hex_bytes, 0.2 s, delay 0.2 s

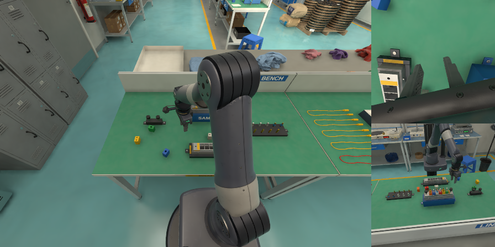R -9 614 467, 1 100 -1, -38 1 93, 38. Base. Head 0 52. Camera 713, 0 78 62, 100 0 0

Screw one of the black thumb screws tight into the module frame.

9209FA7D98137F26CDA68800800800800800
